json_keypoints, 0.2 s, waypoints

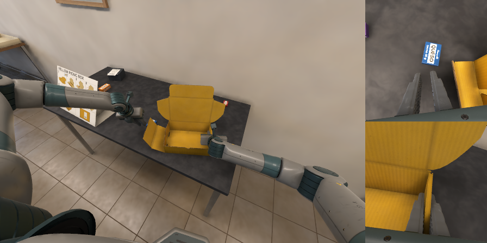R 708 4 34, 80 14 -58, 18 -98 2, 9. L 634 411 80, 39 -6 -92, 18 -97 14, 20. Base. Head 15 46. Camera 131 22 710, 67 18 -72, 26 -97 0
{"right": {"points": [612.2, -12.8, 103.9, 705.5, 18.1, 33.6, 710.8, -10.1, 34.1]}, "left": {"points": [586.8, 417.9, 190.2, 637.5, 391.2, 82.9, 630.4, 430.0, 77.3]}, "base": [0.0, 0.0, 0.000], "head": [0.263, 0.803]}

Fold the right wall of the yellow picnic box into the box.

{"right": {"points": [611.6, -11.4, 93.2, 705.6, 14.9, 22.3, 709.8, -8.8, 23.3]}, "left": {"points": [594.1, 406.1, 183.1, 649.1, 356.0, 84.1, 638.3, 414.6, 67.7]}, "head": [0.260, 0.803]}
